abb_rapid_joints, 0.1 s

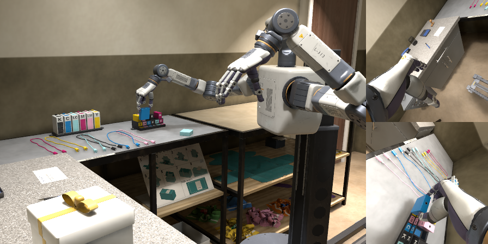R joints 58 63 -34 83 77 -76 -24, 612 -455 129, 8 -13 -99, 86 51 0, 33, tips 15 12 125, 15 76 126, 7 44 68, -10 41 60, -21 40 55. L joints 98 88 -53 108 91 -97 20, 420 460 315, 0 0 -100, -100 0 0, 96, tips 15 12 123, 21 -106 124, 4 -106 125, -13 -107 122, -28 -104 102. Torso joints 577. Base. Camera 753 1340 458, -19 -96 -22, -98 19 0
T_ROB_R: MoveAbsJ [57.7,62.8,-34.5,82.7,77.5,-75.8,-24.0], vmax, fine, tool0;
T_ROB_R: g_MoveTo 32.7;
T_ROB_R: Set_thumb [15.4,12.1,124.6];
T_ROB_R: Set_index [14.5,76.2,125.5];
T_ROB_R: Set_middle [6.6,43.6,67.6];
T_ROB_R: Set_ring [-10.0,40.7,60.1];
T_ROB_R: Set_little [-21.2,40.0,54.8];
T_ROB_L: MoveAbsJ [97.6,87.9,-53.4,108.0,91.3,-97.3,19.9], vmax, fine, tool0;
T_ROB_L: g_MoveTo 96.0;
T_ROB_L: Set_thumb [15.1,12.0,123.1];
T_ROB_L: Set_index [21.1,-105.7,124.2];
T_ROB_L: Set_middle [4.0,-106.2,125.3];
T_ROB_L: Set_ring [-12.5,-106.9,121.6];
T_ROB_L: Set_little [-28.1,-104.4,102.2];
Set_torso [577.5];
Set_base [0.0,0.0,0.0];

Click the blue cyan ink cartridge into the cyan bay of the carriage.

T_ROB_R: MoveAbsJ [60.1,65.1,-36.9,85.1,70.2,-76.1,-5.8], vmax, fine, tool0;
T_ROB_R: g_MoveTo 18.1;
T_ROB_R: Set_thumb [16.1,23.8,123.6];
T_ROB_R: Set_index [15.9,64.5,124.0];
T_ROB_R: Set_middle [6.6,43.5,65.1];
T_ROB_R: Set_ring [-10.0,41.2,58.2];
T_ROB_R: Set_little [-21.1,40.2,54.1];
T_ROB_L: MoveAbsJ [97.7,87.8,-53.3,107.9,91.2,-97.4,19.9], vmax, fine, tool0;
Set_base [-0.2,-0.1,0.0];
